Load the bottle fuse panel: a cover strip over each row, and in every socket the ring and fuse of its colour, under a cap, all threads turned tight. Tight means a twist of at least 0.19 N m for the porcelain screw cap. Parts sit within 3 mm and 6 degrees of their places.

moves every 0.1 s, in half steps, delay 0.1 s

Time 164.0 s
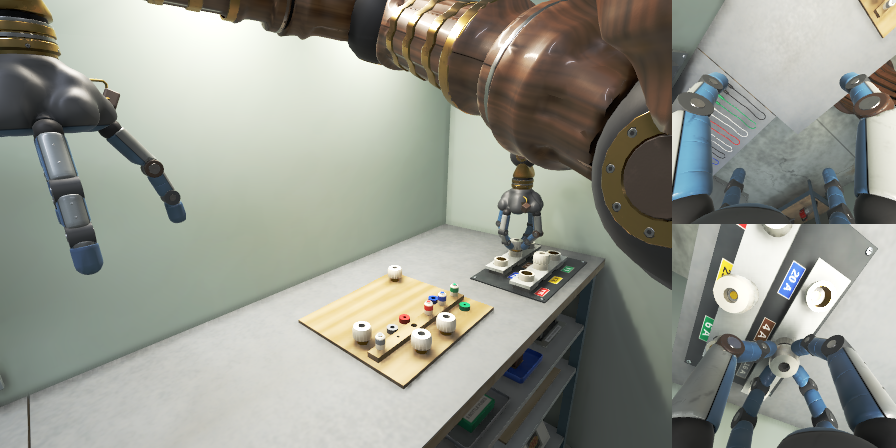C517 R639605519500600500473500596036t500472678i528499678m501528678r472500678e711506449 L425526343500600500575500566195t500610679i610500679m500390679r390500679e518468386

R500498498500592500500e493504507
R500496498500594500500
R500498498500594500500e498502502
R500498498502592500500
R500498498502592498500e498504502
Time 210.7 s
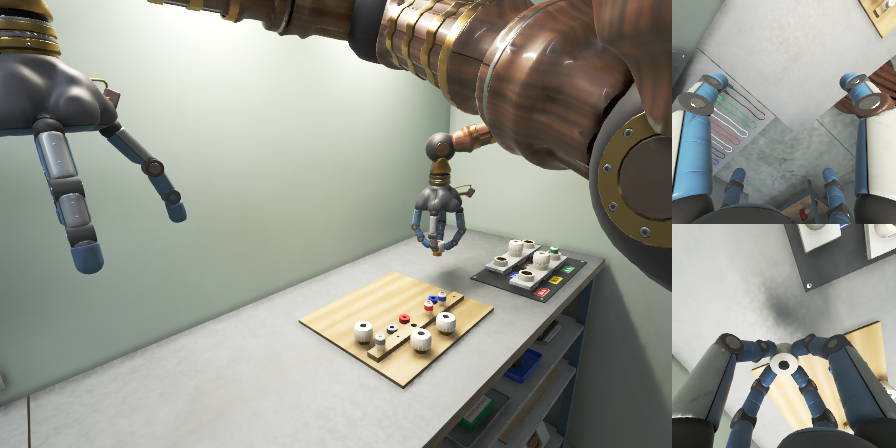C517 R577595498500600500461500408036t500472678i529500677m500528677r473500677e676495469 L426526343500600500575500566195t500610679i610500679m500390679r390500679e519468386

R624498514500472498500e589496462
R623496516498474500500e586494457
R623496516498474500500e584496453
R624496514500472498500e581500450
R624498514500472498500e573496449
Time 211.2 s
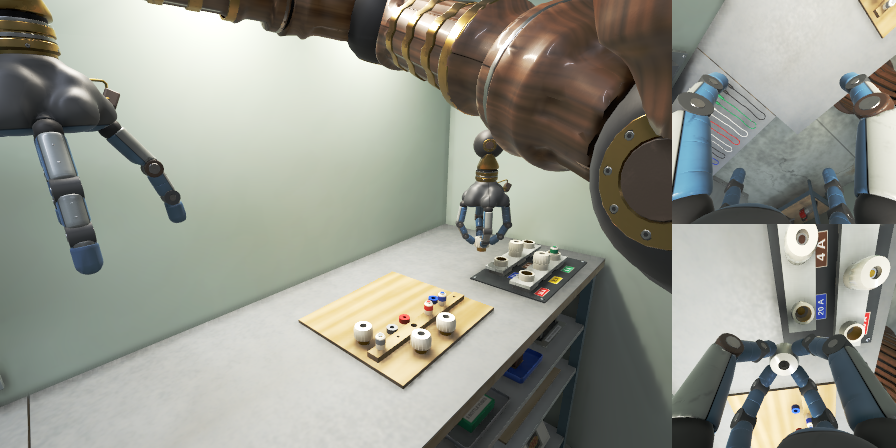C517 R611595503500600500487500401036t500472678i529500677m500528677r473500677e702493455 L425526343500600500575500566195t500610679i610500679m500390679r390500679e518468386

R623498516500472498500e569496446
R623496516500472500500e563502447
R620496513500474500500e557502448
R612498511500474498500e548502452
R596498510500472498500e536504462
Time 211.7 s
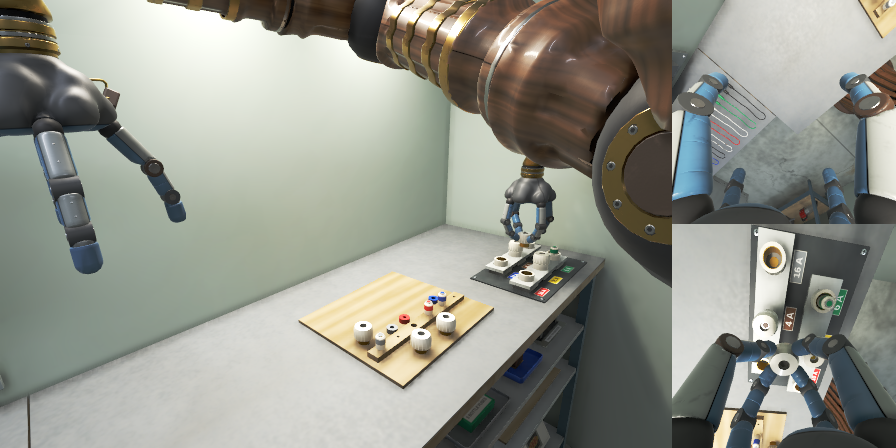C517 R645595507500600500513500401036t500472678i529500677m500528677r473500677e721492439 L426526343500600500575500566195t500610679i610500679m500390679r390500679e518468386

R578496509500474500500e526502470
R560496505500478500500
R546498503500482498500
R528500501500490498500
R512500500500496498500
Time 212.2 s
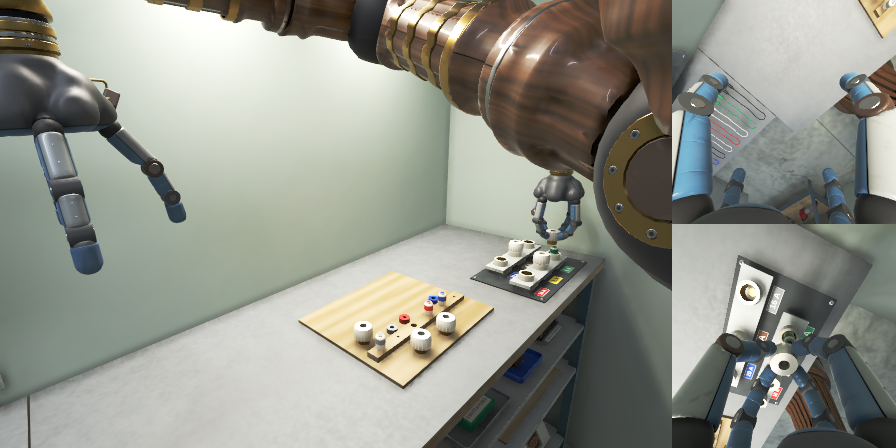C517 R663595509500600499534499406036t500472678i529500677m500528677r473500677e726493432 L425526343500600500575500566195t500610679i610500679m500390679r390500679e518468386

R502498498
hold
hold
R501498496
hold
hold
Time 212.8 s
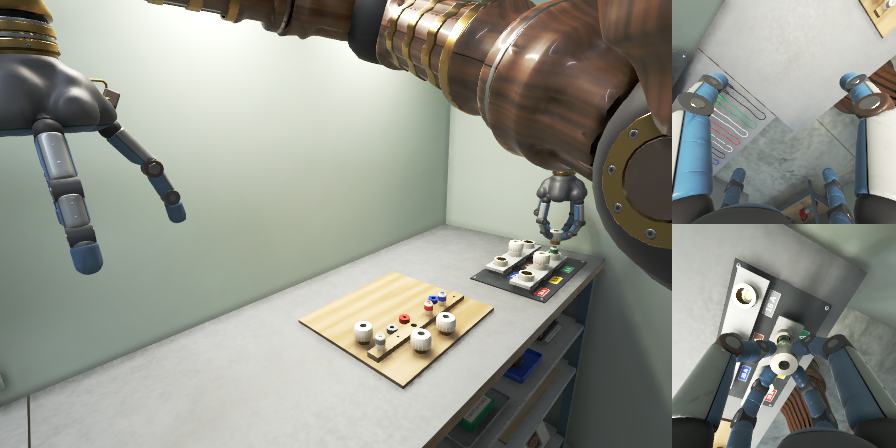C517 R664595509501600499535499406036t500472678i529500677m500528677r473500677e726493432 L425526343500600500575500566195t500610679i610500679m500390679r390500679e518468386

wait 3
R500502500
R500508500
R500514500
R500516498
R500512498502500500500
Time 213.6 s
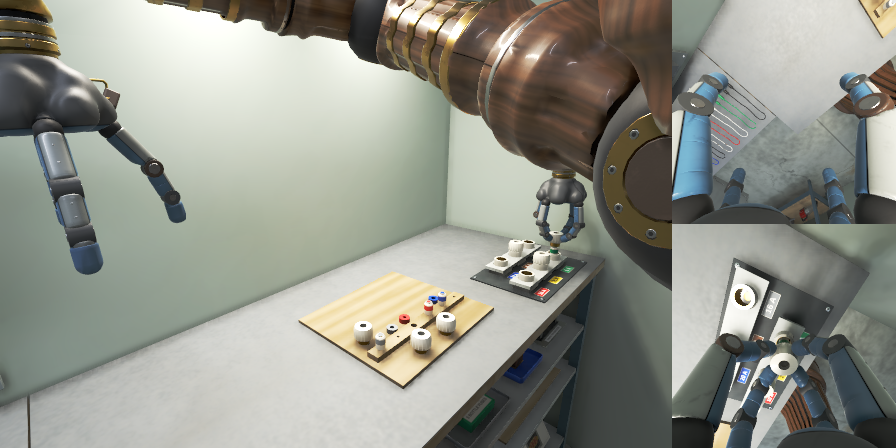C517 R664598510501600499535499406036t500472678i529500677m500528677r473500677e726495432 L425526343500600500575500566195t500610679i610500679m500390679r390500679e518468386

R500506498t500509496m500485493r516501492
R501502496
hold
hold
hold
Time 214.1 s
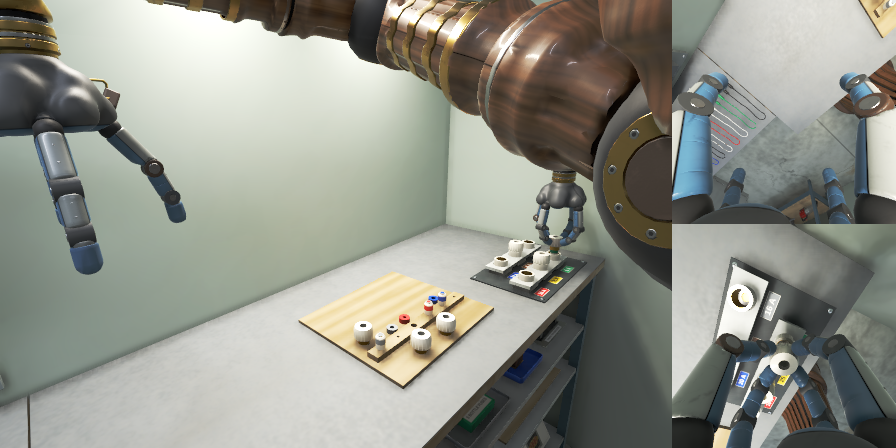C517 R664600510501600500535500406036t500471678i529500677m500527677r473500677e726496432 L425526343500600500575500566195t500610679i610500679m500390679r390500679e518468386

R498512498e494508509
R500524498500506500500e491514513
R500518498500540500500e494514509
R501504496500574500500e495506507
R500500498502590500500
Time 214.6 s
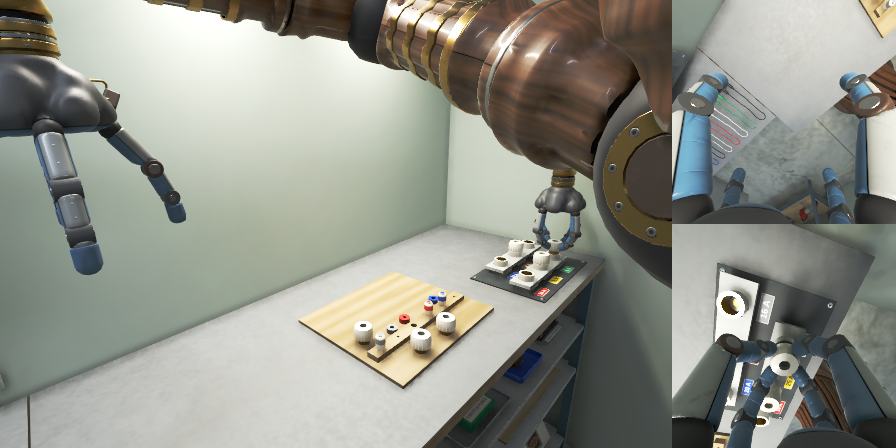C517 R664603510500600500507500400036t500472677i529499677m501528677r473501677e726498433 L425526343500600500575500566195t500610679i610500679m500390679r390500679e518468386

R500500498502594500500e497500504
R500500498500594500500
R500500498500594500500i485502493m499484492r516499492e495502507
R500500498500594500500
R501500496500594500500e492498509
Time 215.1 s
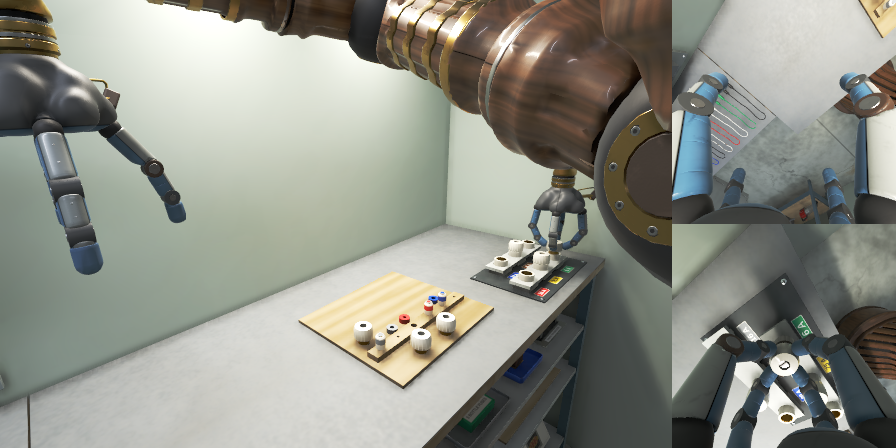C517 R664604510500600500426500433036t500472677i529500677m501528677r473500677e726497433 L425526343500600500575500566195t500610679i610500679m500390679r390500679e518468386

R501500496500592500500
R501500496500592500500e497500504
R501500496500594500500
R501500496500594500500e495500507
R501500496500594500500
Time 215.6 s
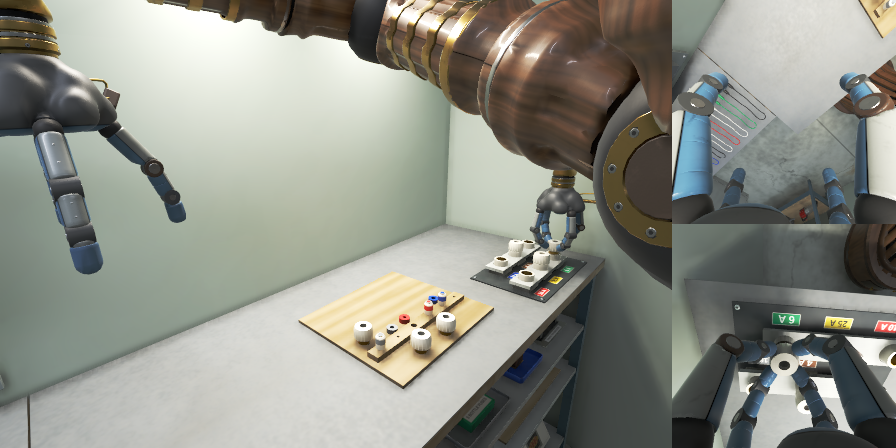C517 R664604510501600500401501516036t500472677i529500677m500528677r473500677e725496433 L425526343500600500575500566195t500610679i610500679m500390679r390500679e518468386

R498500498500592500500e497500504
R498500498502592500500
R499500496502594500500e495496505
R499500496500594500500
R498500498500592500500e492494509
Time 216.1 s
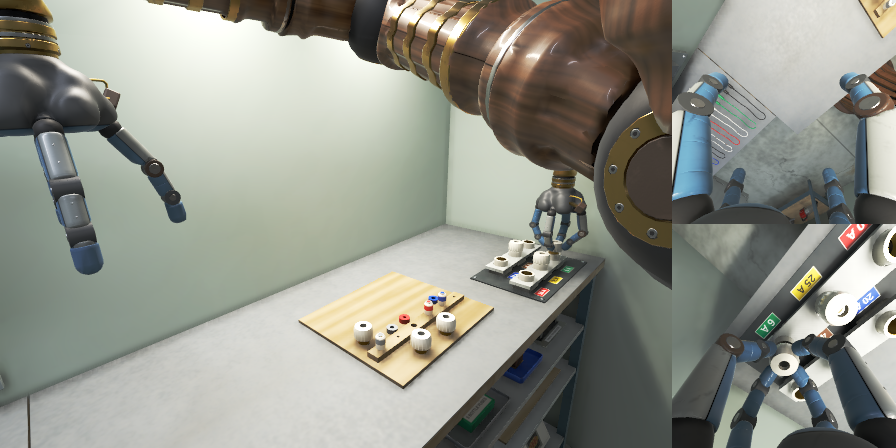C517 R665604510501600500451501587036t500472677i529500677m500528677r473500677e725495434 L425526343500600500575500566195t500610679i610500679m500390679r390500679e518468386

R498500498502592500500e481456515
R498500498502594500500e465426524
R498500498502594500500e470448521
R498500498500592500500
R500500498500590500500e490492508
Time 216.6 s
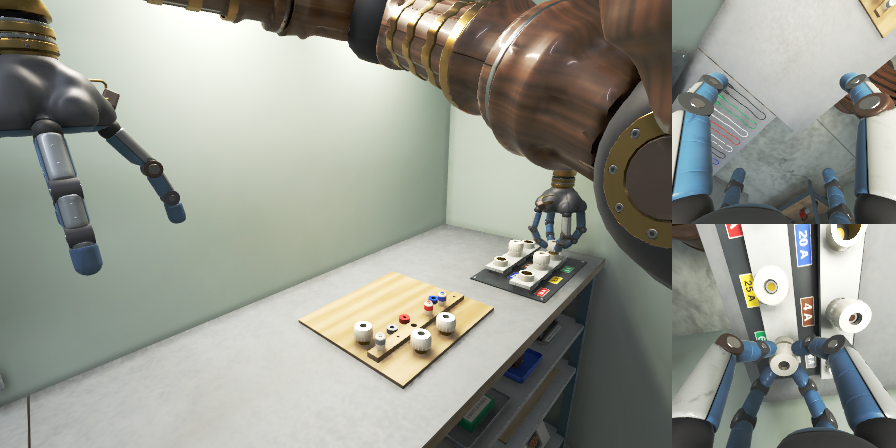C517 R665604510501600500537500593036t500472677i528500677m500528677r473500677e720483437 L425526343500600500575500566195t500610679i610500679m500390679r390500679e518468386

R500500498502590500500
R498500498502588500500
R498500498502588500500
R498500498502590500500
R498500498500592500500t500505498i491501497m500490496r510500496
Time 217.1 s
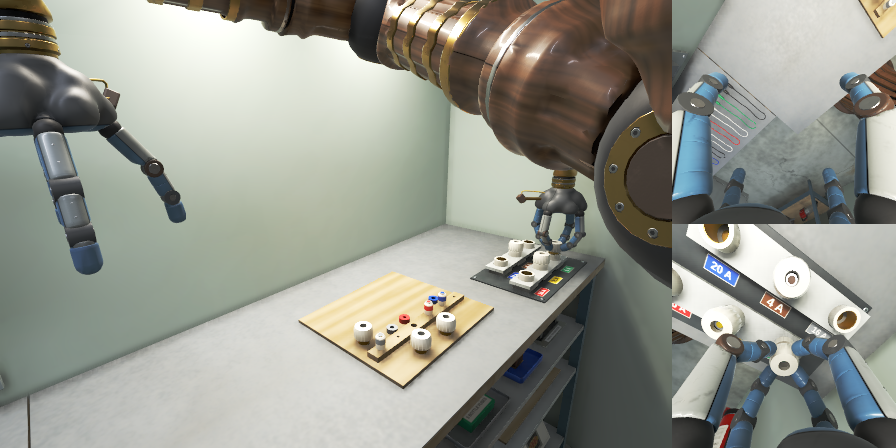C517 R664604510500600500595500532036t500472677i528500677m500528677r473500677e719481437 L425526343500600500575500566195t500610679i610500679m500390679r390500679e518468386

R500500500500594500500t500501499i498500499m500498499r502500499e485494513
R500500498500588498500t500499500i501500500m500501500r499500500
R498500498502528498500t500499500i502500500m500501500r499500500e502512502
R500500498502454500500t500498500i502500500m500502500r499500500
R500500498500414500500t500497500i502500500m500502500r498500500e508526500
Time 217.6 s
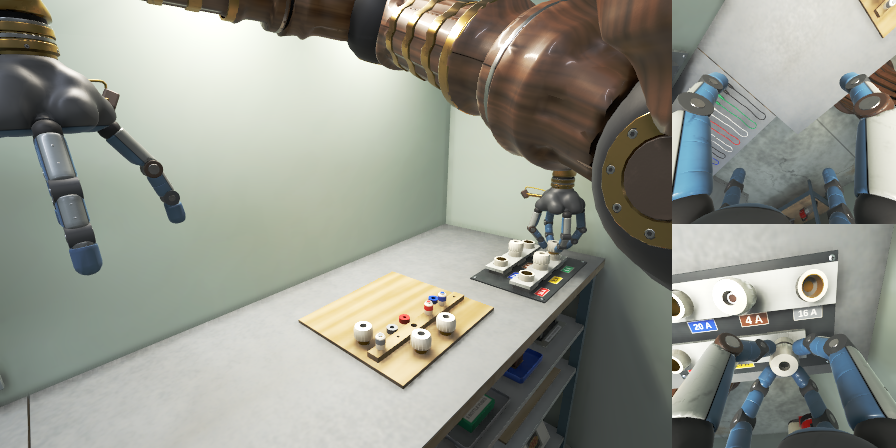C517 R664604510500600500600500495041t500470678i531500678m499531678r470500678e719481437 L425526343500600500575500566195t500610679i610500679m500390679r390500679e518468386

R500498498500406500500t500497500i503500500m500503500r497500500
R498496498500406500500i502500500m500502499r498500499e504520503
R500498498500406500500t500499500m500502500r498500500
R501498496500406500500t500498501i502500501m500502501r497500501e502514502
R501498496500408500500t500498501i502500501m500502501r497500501
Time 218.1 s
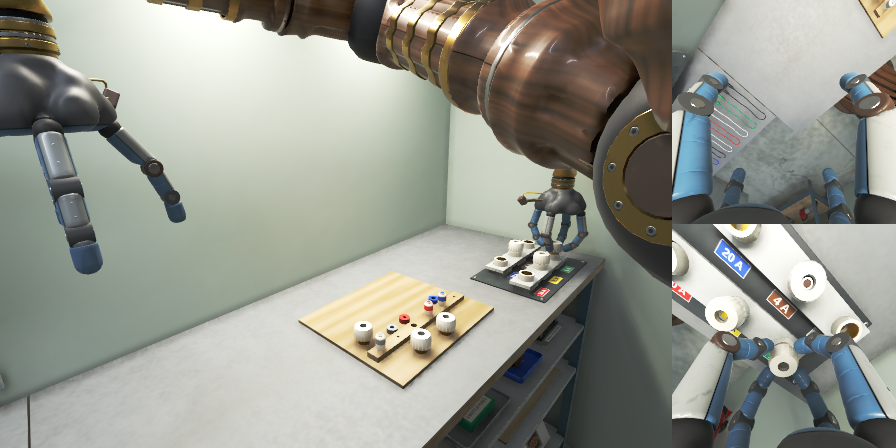C517 R665605510500600500565500576047t500467678i533500678m500534678r467500678e721485436 L425526343500600500575500566195t500610679i610500679m500390679r390500679e518468386

R498496498500408500500t500497501i503500501m500502501e499512504
R498498498500408500500
R500498498500408500500r499500500e502516502
R500498498500406500500m500501500
R500496498500406500500e499512504
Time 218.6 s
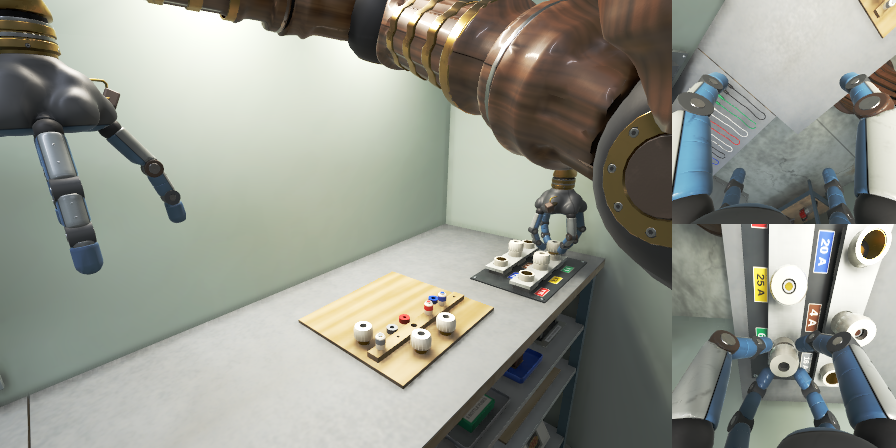C517 R664604510500600500482500598052t500464679i536500679m500535679r464500678e723489435 L425526343500600500575500566195t500610679i610500679m500390679r390500679e518468386

R501498496500408500500
R501498496500408500500e497510506
R499498496500408500500
R498496498500408498500
R500498498500406498500e497510506
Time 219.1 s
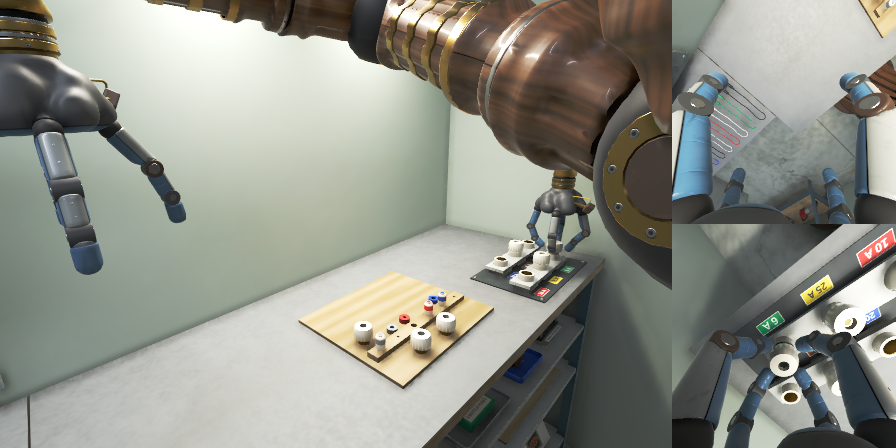C517 R664604510500600500412500548052t500464679i536500679m500536679r464500678e724491435 L425526343500600500575500566195t500610679i610500679m500390679r390500679e518468386

R500498498500406500500
R500498498500408500500e497510506
R500498498500408500500
R498496498500406500500e497508506
R499498496500408500500
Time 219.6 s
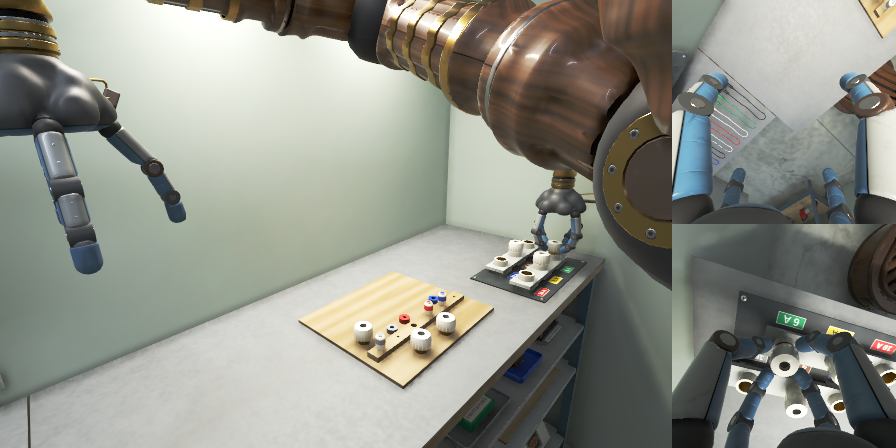C517 R664604510500600500408500461052t500464679i536500679m500536679r464500678e724493434 L425526343500600500575500566195t500610679i610500679m500390679r390500679e518468386

R499498496500408500500e497510506
R501498496500406500500t500502500i499500500m500499500r501500500
R500496498500406500500t500507500i493500500m500493500r506500500e497504504
R500498498500408500500t500505500i496500500m500496500r504500500
R500496498500422500500t500504498i493500498m500494498r506500498
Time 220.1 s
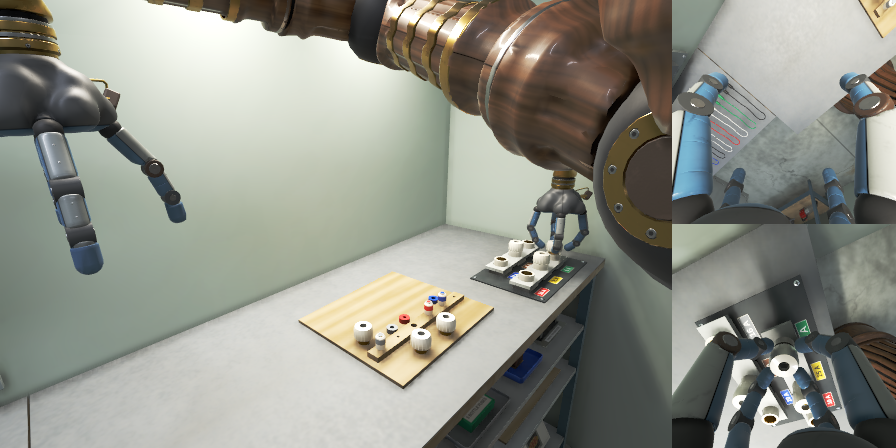C517 R664605510500600500473500404043t500469679i532500679m500532679r468500679e725495434 L425526343500600500575500566195t500610679i610500679m500390679r390500679e518468386

R500498498500458500500t500503500i497500500m500497500r502500500e500504502
Rt500504501i496500501m500496501r503500501
Rt500503501i502500501m501502501r498500501
Rt500502498i495500497m501495497r504500498
R499498496500516500500t500506495i488500493m500488493r511500494
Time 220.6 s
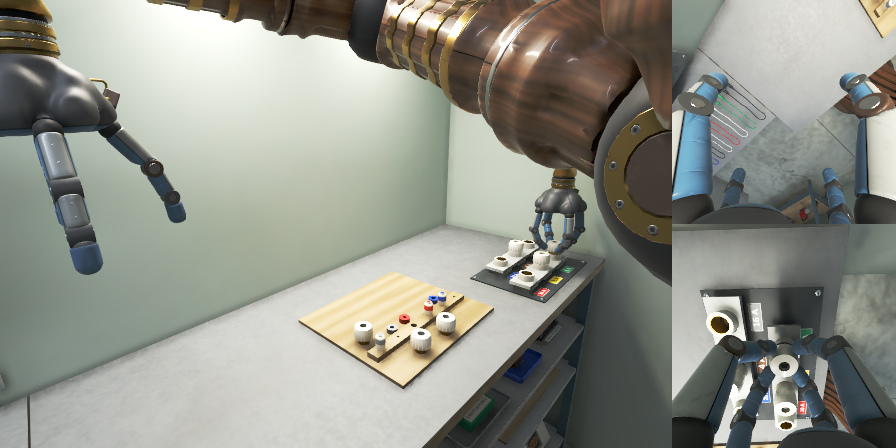C517 R664604510500600500491500400039t500472679i530500679m500531679r470500678e725495434 L425526343500600500575500566195t500610679i610500679m500390679r390500679e518468386

R499498496500552500500t500510494i482500491m500482491r516500492e493488507
R498496498502582500500i484501492r514500493e488476510
R498496498502592500500i485501493m499485493r513500494
R498496498500594500500e492496509 L499500496
R500496498500594500500i485502493
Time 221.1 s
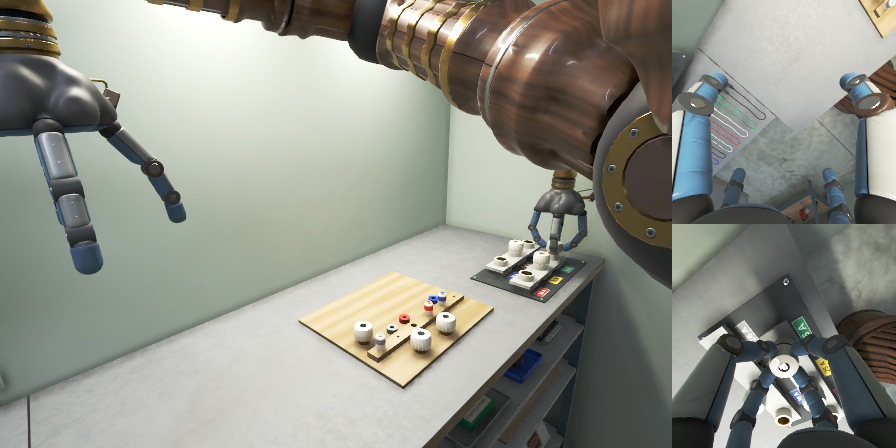C517 R664605510500600500428500430036t500472678i528499677m500528677r472500677e724491435 L425526343500600500575500566195t500610679i610500679m500390679r390500679e518468386

R500496498500592500500e493490507
R500496498500592500500
R498496498500594500500e490494510
R498496498502594500500
R498496498502594500500e493494507
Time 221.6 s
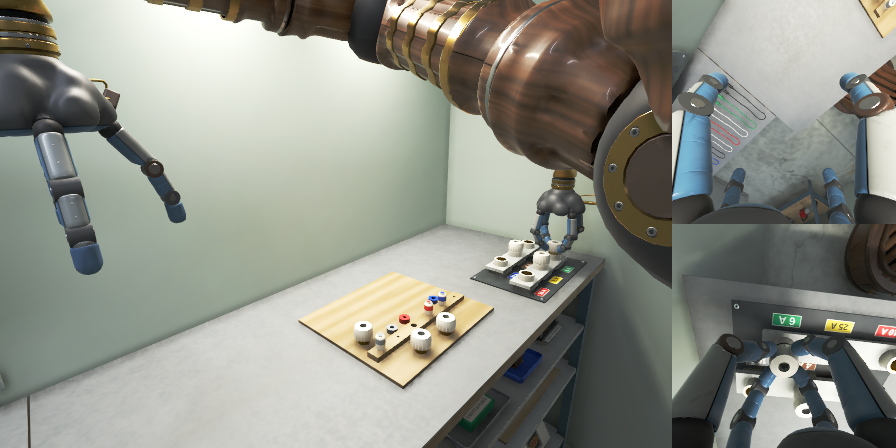C517 R664605510500600500401500512036t500472678i528500677m500528677r472500677e723489435 L425526343500600500575500566195t500610679i610500679m500390679r390500679e518468386

R500496498500594500500
R500496498500592500500e490494510
R500496498500592500500
R500496498500594500500e490490508
R500496498500594500500
